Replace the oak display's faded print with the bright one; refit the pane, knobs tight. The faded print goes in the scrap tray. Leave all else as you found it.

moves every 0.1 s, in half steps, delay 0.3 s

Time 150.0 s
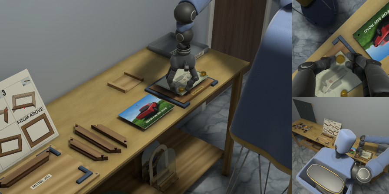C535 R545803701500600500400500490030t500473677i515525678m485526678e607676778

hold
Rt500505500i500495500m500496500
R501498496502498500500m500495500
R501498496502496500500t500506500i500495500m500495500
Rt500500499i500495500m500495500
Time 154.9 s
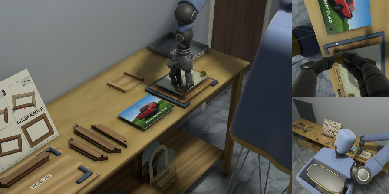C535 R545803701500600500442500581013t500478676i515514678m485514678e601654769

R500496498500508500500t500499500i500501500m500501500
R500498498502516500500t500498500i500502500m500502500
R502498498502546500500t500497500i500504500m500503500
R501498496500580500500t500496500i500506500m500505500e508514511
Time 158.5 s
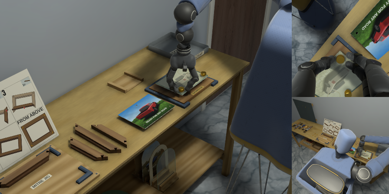C535 R545803701500600500400500508030t500473677i515526678m485526678e607676778

Rt500506500i500495500m500494500
R502498498500498500500
Rt500506500i500495500m500494500
R500498498500498500500t500500499i500495500m500494500
R500496498500496500500i500495500m500494500
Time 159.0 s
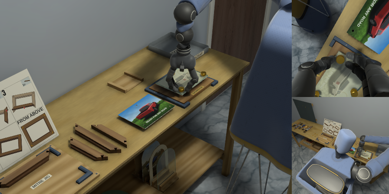C535 R545803701500600500401500516027t500475677i515524678m485524678e607677778

Ri500495500m500494500
R500498498502498500500i500495500m500499500
R499498496502498500500i500499500m500498499
R501498496500498500500t500506498i500496498m500495497
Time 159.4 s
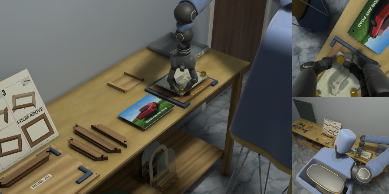C535 R545803701500600500401500514019t500477677i515518678m485517679e607677778

R502498498500498500500t500510497i500494497m500491497
R502498498500498500500t500511497i500493497m500491497
R500496498500490500500t500509497
R499496496500458500500e504494501
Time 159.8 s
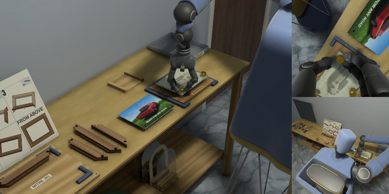C535 R545803701500600500401500513017t500476676i515516678m485516678e607677778

R499496496500422500500
R500496498500404500500t500509497i500493497e501486496
R500498498500400500500t500511496i500492497m500491497
R499496496500400500500t500512495i500490496m500489496
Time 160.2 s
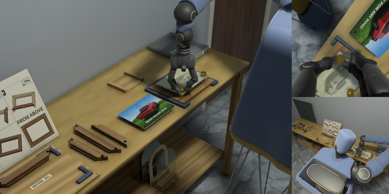C535 R545803701500600500400500500014t500478676i515515678m485515678e607676778

R502496498500400500500t500513495e504492499
R502496498500400500500
R499496496500400500500e502488498
R500496498502400500500
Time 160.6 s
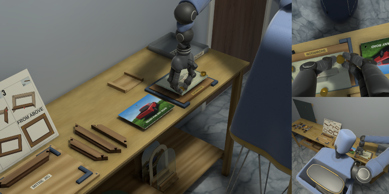C535 R545803701500600500424500435014t500478676i515515678m485514678e607674777

R500496498502400500500e500488498
R500496498500400500500
R502496498500398500500e504488497
R502496498500400500500
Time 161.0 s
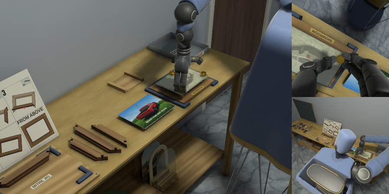C535 R545803701500600500478499402014t500478676i515515677m485514678e606671776

R500496498502400500500e499488496
R500496498502400500500
R500496498500400500500e499486494
R500496498500400498500
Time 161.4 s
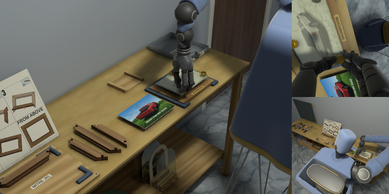C535 R545803701499600499556500417014t500478676i515515677m485514678e606668775

R500496498500400500500
R500496498500398500500e499490496
R500496498500400500500
R500496498502400500500e497486494
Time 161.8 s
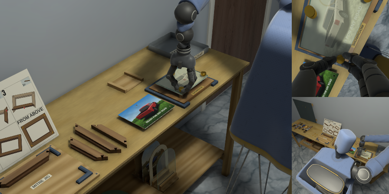C535 R545803701500600499594500467014t500478676i515515678m485514678e605665774

R500496498500400500500
R500496498500400500500e499486494
R500496498500400500500
R500496498500400500500e497484492
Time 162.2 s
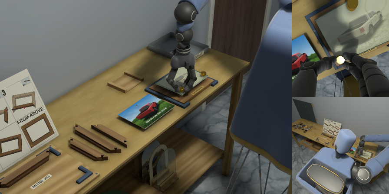C535 R545803701500600499592500538014t500478676i515515678m485514678e604662773

R500496498500400500500
R500496498500400500500
R500496498500400500500e499486494
R500496498500398500500
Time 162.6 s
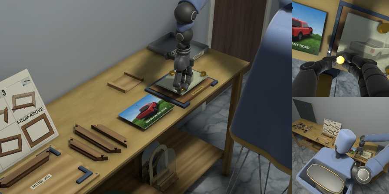C535 R545803701501600500535500594014t500478676i515515678m485514678e603659771

R500496498500408500500
R500496498500444500500
hold
hold
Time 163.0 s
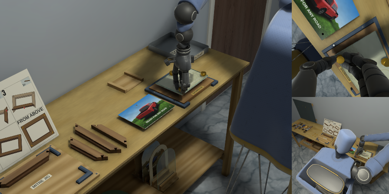C535 R545803701501600500464500593014t500478676i515515678m485514678e602655769

Rm500490496
R500496498500502500500t500506498i500496498m500495498
R500496498500504500500t500499500i500501500m500501500
R500496498500506500500t500498500i500502500m500502500
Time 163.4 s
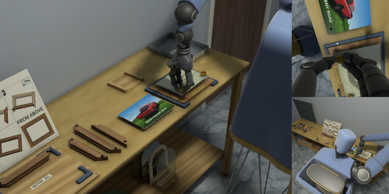C535 R545803701501600500442500581014t500478676i515515678m485514678e601655769

R500496498500514500500t500498500i500503500m500503500
R499498496502546502500t500497500i500504500m500504500e503504504
R501498496502580502500t500495500i500508500m500510500
R502498498500598500500t500495500e508516511
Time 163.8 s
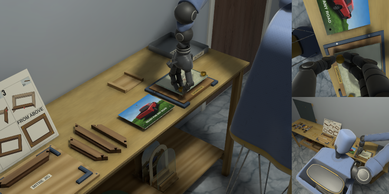C535 R545802701501600500445501583018t500476676i515517678m485516678e602655769

R500498498500600500500t500498500m500506500
R500498498500600500500t500502500
R501500496500600500500i500501500e510520512
R502498498500600502500
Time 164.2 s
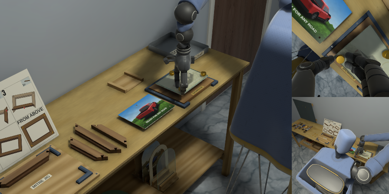C535 R545802701501600500499500600031t500471676i515524678m485525678e602657770

R499496496500600502500e510514508
R499496496500600500500
R502498498500600500500
R502500498500600500500e508518509
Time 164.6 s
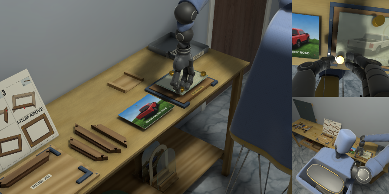C535 R545802701500600500565500576030t500473676i515525678m485526678e604660772

R500498498500600500500
R499496496500600500500
R502498498500600500500e507516507
R502498498500600500500
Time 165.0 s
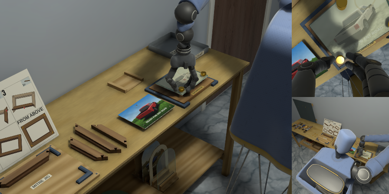C535 R545803701500600499598500522030t500473676i515525678m485526678e605663774

R500498498502600500500
R499498496502600500500e503516508
R499498496500600500500
R502496498500600500500e510516508
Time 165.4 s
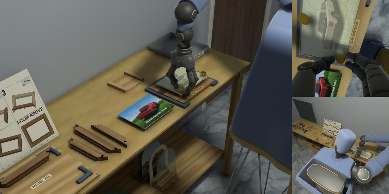C535 R545802701500600499582500443030t500473676i515525678m485526678e606666775

R502498498500600500500e507514507
R500498498500600502500
R500498498500600502500e507514505
R502498498500600500500
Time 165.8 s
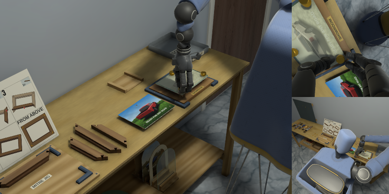C535 R545802701500600500524500403030t500473676i515525678m485526678e606669776

R499498496500600500500
R499498496500600500500e503512504
R500498498500600500500
R502496498500600500500
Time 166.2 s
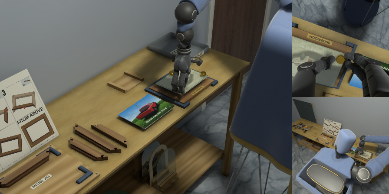C535 R545802701500600500453500412030t500473676i515525678m485526678e607671777

R502498498500600500500e507516507
R499498496500600500500
R499498496500590500500
R502498498500556500500
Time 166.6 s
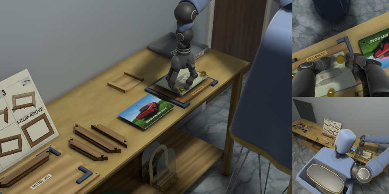C535 R545802701500600500410500457030t500473676i515525678m485526678e607674777

R502498498
hold
hold
Rt500504500i500496500m500494499
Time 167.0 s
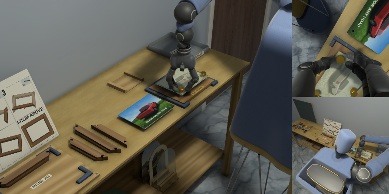C535 R545802701500600500401500517030t500473676i515525678m485526678e608677778

R500498498502498500500e502492502
Rt500504500i500496500m500495500e502494502
R499496496500496500500t500504500i500496500m500496500
Rt500499500i500496500m500496500
R500498498500498500500t500499500i500496500m500495500
